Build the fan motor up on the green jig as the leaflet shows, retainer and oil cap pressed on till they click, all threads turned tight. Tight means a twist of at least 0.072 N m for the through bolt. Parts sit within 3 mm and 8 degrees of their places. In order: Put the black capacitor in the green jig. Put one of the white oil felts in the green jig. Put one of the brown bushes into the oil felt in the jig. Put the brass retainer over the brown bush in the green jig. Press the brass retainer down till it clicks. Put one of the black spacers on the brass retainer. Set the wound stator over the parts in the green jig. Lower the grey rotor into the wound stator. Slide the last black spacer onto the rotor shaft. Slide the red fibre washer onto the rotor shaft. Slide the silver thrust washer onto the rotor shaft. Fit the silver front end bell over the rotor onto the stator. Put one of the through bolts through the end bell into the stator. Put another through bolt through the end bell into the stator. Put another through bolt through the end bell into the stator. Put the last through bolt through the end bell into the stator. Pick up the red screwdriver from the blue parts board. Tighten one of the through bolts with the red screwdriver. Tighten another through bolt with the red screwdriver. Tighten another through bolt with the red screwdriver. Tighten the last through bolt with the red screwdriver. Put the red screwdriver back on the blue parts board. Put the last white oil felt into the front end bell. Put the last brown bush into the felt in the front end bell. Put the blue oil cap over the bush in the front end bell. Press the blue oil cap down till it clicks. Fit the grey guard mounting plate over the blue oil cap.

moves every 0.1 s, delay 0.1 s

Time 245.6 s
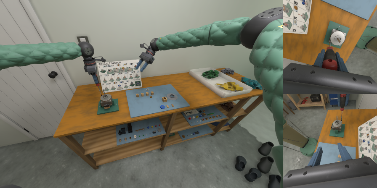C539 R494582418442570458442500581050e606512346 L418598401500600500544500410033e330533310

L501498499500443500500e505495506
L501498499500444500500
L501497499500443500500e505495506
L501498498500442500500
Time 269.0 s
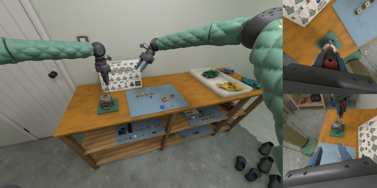C539 R494582418442570458442500581050e606512346 L434599406500600500573500431033e340527321

L501500499500559501500e504508508
L501500499500559501500
L501500498500558500500e504507507
L501500498500558500500
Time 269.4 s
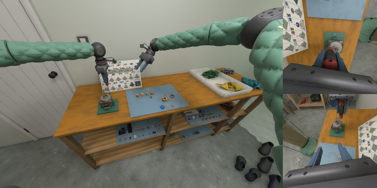C539 R494582418442570458442500581050e606512346 L434599406500600500498500400033e339530322

L501500498501558500500e504508507
L501500498500559500500
L501500499500558501500e505507508
L502500499500559501500
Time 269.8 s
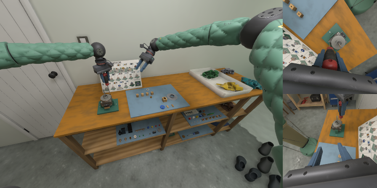C539 R494582418442570458442500581050e606512346 L434599406500600500425500434033e339533322

L501500498500559501500e505505507
L501500498500559500500
L501500498500560500500e503507506
L501500498500553500500
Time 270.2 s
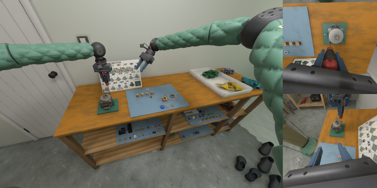C539 R494582418442570458442500581050e606512346 L434599406500600500401500512033e339534322

L501500498500530500500
hold
L501500499500502500500
hold
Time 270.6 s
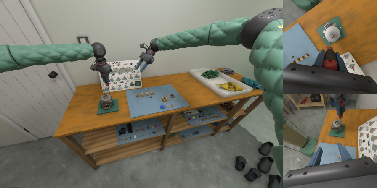C539 R494582418442570458442500581050e606512346 L434599405500600500412500547033e338536322

hold
L501497499
L501493499500496500500
L501493499500477500500e506495505
L501495498500457500500e506494505
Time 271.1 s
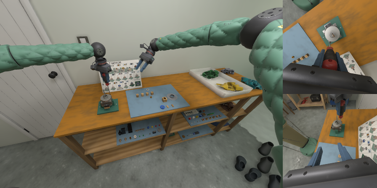C539 R494582418442570458442500581050e606512346 L434599406500600500411500546033e338536322

L501497498500446500500e506497506
L501497499500444500500
L501498499500443501500e506496506
L501498499500444501500
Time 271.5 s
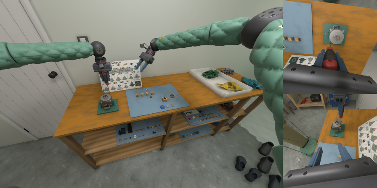C539 R494582418442570458442500581050e606512345 L434598405500600500403500478033e339533322

L501497499500443500500e507494506
L501498499500442500500
L501498499500443500500e506494505
L501498498500444500500
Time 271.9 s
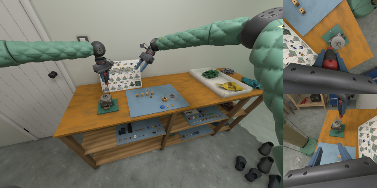C539 R494582418442570458442500581050e606512345 L434598406500600500449500414033e339531321

L501498498500443500500e505497505
L501498499500442500500
L501497499500443500500e507494506
L500498499500443500500
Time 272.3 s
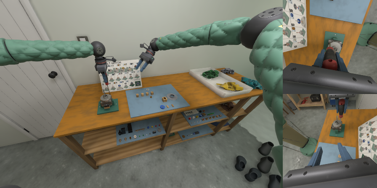C539 R494582418442570458442500581050e606512345 L434598406500600500528500404033e340529321

L500498498500442500500e506494505
L501498498500444500500
L501497498500443500500e507495506
L501498498500443500500
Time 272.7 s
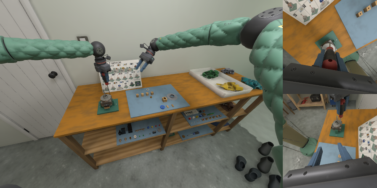C539 R494582418442570458442500581050e606512345 L434598405500600500589500455033e340526321

L501498498500443500500e507493505
L501498499500444500500
L501497499501443500500e508493506
L501499498500444500500
